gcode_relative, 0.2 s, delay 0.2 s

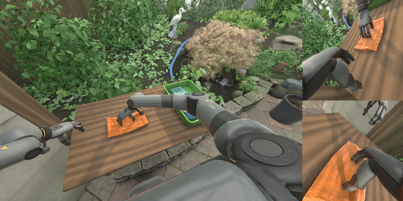R 556 9 25, 0 1 -100, 0 100 1, 75, tips 17 1 124, 28 92 125, 6 93 125, -17 93 121. L 493 300 126, 1 1 -100, -76 65 0, 69, tips 16 -4 124, 27 -89 125, 6 -90 124, -16 -90 121. Base. Camera 125 -26 682, 64 -23 -73, -33 -94 0

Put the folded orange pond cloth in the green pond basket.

T1 G91 G1 X0.2 Y0.0 Z-1.4 A0.0 B0.0 C0.0 S73.3
T1 M100 (thumb) 0.9 1.3 0.0
T1 M100 (index) 0.1 -1.8 0.0
T1 M100 (middle) 0.0 -1.9 -0.1
T1 M100 (ring) -0.1 -1.7 0.0
T2 G91 G1 X0.0 Y0.0 Z0.0 A0.0 B0.0 C0.0 S69.8
